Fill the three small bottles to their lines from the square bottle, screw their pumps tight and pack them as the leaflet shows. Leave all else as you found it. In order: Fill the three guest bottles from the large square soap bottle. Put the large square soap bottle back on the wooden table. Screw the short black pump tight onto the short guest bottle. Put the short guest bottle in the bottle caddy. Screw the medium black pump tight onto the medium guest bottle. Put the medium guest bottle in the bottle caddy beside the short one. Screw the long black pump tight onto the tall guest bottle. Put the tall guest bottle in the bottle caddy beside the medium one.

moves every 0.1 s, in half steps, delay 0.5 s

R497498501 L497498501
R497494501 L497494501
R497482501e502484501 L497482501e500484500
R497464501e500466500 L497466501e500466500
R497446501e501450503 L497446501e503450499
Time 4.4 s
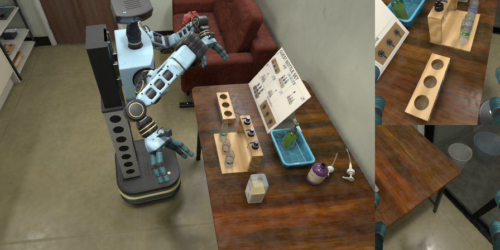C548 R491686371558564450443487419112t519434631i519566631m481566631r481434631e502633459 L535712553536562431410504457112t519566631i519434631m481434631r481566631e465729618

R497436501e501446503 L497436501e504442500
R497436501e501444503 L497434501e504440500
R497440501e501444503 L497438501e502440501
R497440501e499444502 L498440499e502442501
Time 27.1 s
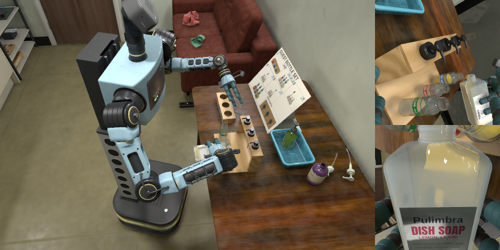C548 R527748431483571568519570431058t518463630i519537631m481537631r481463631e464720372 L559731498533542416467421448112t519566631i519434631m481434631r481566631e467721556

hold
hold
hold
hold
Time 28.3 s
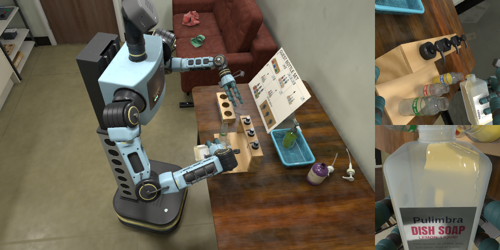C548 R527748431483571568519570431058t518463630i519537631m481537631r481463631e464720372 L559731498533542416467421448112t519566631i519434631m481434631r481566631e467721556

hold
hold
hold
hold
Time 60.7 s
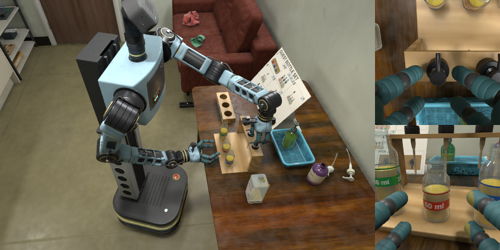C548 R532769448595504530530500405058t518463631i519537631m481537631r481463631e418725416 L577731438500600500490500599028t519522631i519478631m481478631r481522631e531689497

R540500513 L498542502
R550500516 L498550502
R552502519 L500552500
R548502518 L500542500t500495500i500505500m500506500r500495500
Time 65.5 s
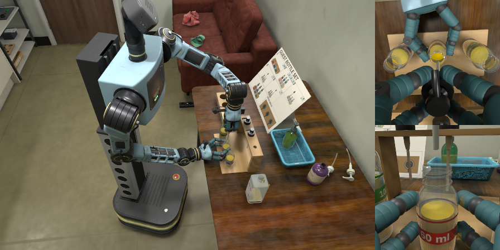C548 R547770453595504530530500405036t519474630i519526631m481526631r481474631e431729419 L548732453500600500495500600005t520510630i519489630m481491630r481510630e529699524

L498566500
L498552500
Rt500515496i500476492m500476492r500524492 L498540500
L498530502
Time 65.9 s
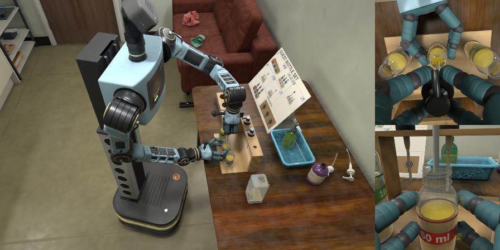C548 R547770453595504530530500405036t519474630i519526631m481526631r481474631e431729419 L548740453500600500498500600005t520510630i519489630m481491630r481510630e527702525

L498522500
L498516500
L498512500500506500500
L500512500500518500500
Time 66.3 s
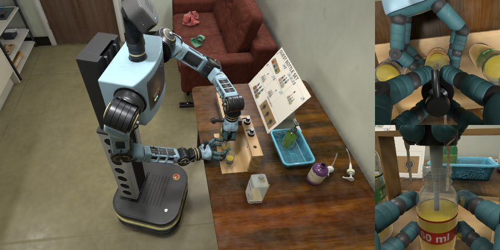C548 R547770453595505530530500405036t519474630i519526631m481526631r481474631e430729419 L547750453499600500502500600005t520510630i519489630m481491630r481510630e525705525

L500510502500552500500
L500510502500586500500m500517492r500483492
L500508502502616500500
L498508500502630500500
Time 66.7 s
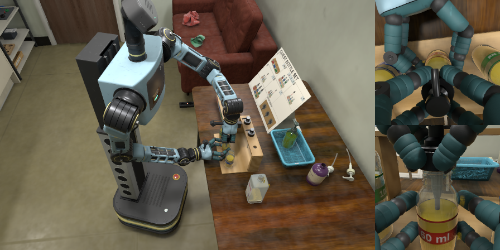C548 R546770453595504530530500405036t519474630i519526631m481526631r481474631e431729419 L547753453500600500502500600005t520510630i519489630m481492629r481510629e525705525

L498500500502638500500
L496498499500640500500
L498496502500640500500
L498498500500640500500
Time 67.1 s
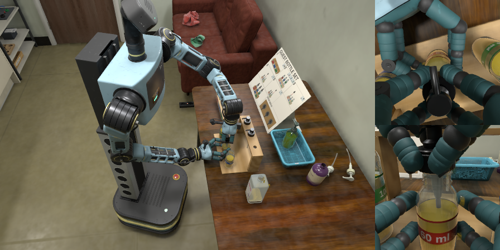C548 R547770453595504530530500405036t519474630i519526631m481526631r481474631e431729419 L547754453500600500533500594004t520510630i519489630m481494629r481509629e526703526

L498496500500640500500r500481490
L498496500500640500500
L498496500500640500500
L498498500500640500500
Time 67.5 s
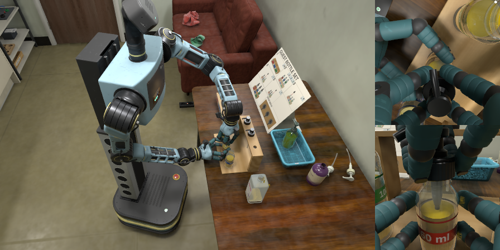C548 R547770453595504530530500405036t519474631i519526631m481526631r481474631e430729419 L547755453500600500590500544004t520510630i519489630m481493629r481510630e529698527

L498498500500640500500
L498498500500640500500
L498496500500640502500
L498496498500640502500
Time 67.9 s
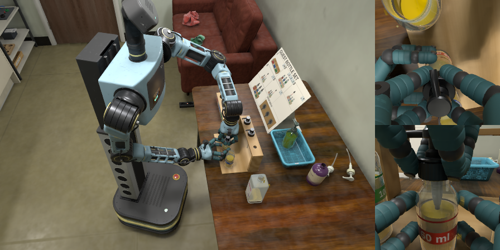C548 R547770453595504530530500405036t519474631i519526631m481526631r481474631e430729419 L547755453500600500594500466004t520510630i519489630m481493629r481510630e532694527

L498496498500640502500
L498496498498640500500
L498498500498640500500
L498496500500640502500
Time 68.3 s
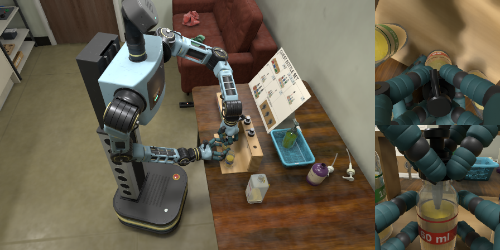C548 R547770453595505530530500405036t519474630i519526631m481526631r481474631e430729419 L547755453500600501541501409004t520510630i519489630m481493629r481510630e534690527

L498496500500642502500
L498496498500642502500
L496498499500640500500
L498496500500640500500m500518490
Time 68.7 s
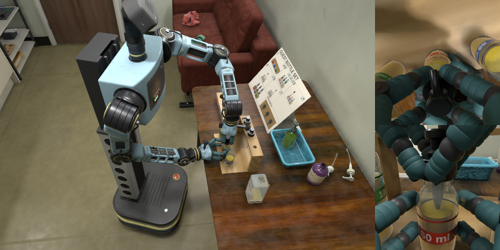C548 R546770453595504530530501404036t519475630i519526631m481526631r481474631e430729419 L547755453501600500464501407004t520509630i519489630m481493630r481509630e535686527

L496496499500640500500
L498496500502640500500
L498496500502640500500
L498496500502634500500
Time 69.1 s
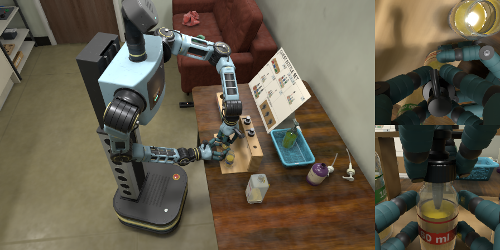C548 R546770453595504530530501405036t519475630i519526631m481526631r481474631e430729419 L548755453500600500408500462004t520509630i519489630m481493630r481509630e536683527

L498496500500610502500
L498496500500580500500
L498496500500546500500
L496496499502522500500
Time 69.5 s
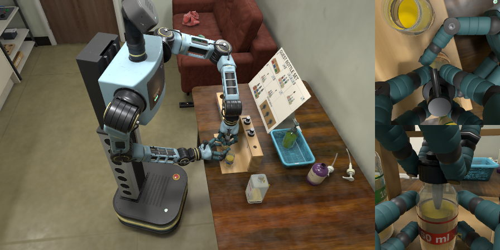C548 R546770453595504530530500405035t519475630i519526631m481526631r481474631e430729419 L547756453501600500408501539004t520509630i519489630m481493629r481509630e537680526

hold
hold
hold
L498496500500500500500
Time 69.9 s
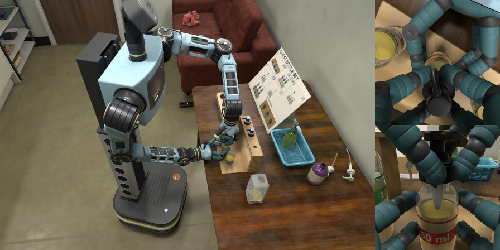C548 R546770453595504530530500405035t519475630i519526631m481526631r481474631e430729419 L548756453500600499446501584004t520509630i519489630m481493629r481509630e538679526

Li500519491m500517491r500483491
Rt500524491i500463482m500464483r500536483 Lt499494497i500509496m500508496r500492496
Rt500529487i500456475m500457476r500543476 Lt500501500i500499500m500499500r500501500
Rm500456476r500544476 Lt500502500i500498500m500498500r500502500
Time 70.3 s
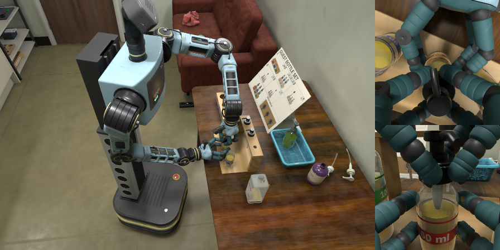C548 R546770453595504530530500405035t519475630i519526631m481526631r481474631e430729419 L547756453500600500452500588004t520509630i519489630m481493629r481509630e538679525

Rm500456475 Lt500504500i500496500m500496500r500504500
Ri500455474 Lt499510500i500491500m500488500r500509500
Lt498512500i500489500m500486500r500512500
Lt498511501m500485501
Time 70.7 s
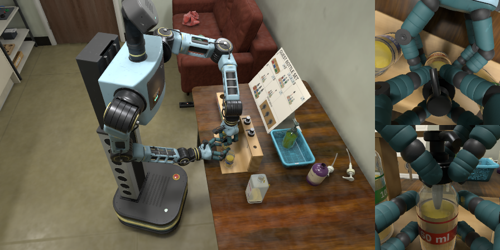C548 R546770453595504530530500405035t519475630i519526631m481526631r481474631e430729419 L547756453500600500452500588005t521510630i519488630m481493630r481510630e538679525

L498498500t499504501i500497501m500493501r500504501
L498488500t499500501m500499501
L498470500t500498500i500502500
L498454500500482500500
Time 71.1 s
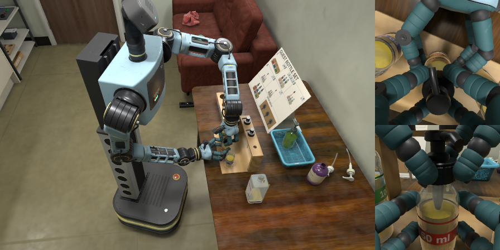C548 R546770453595504530530500405034t519476630i519526631m481526631r481475631e430729419 L547755453500600500452500587019t520517630i519482631m481486630r481516630e538678525

L498442502500454500500t500499500
L500448500500418500500
L500464500500388500500
L498482500500368500500
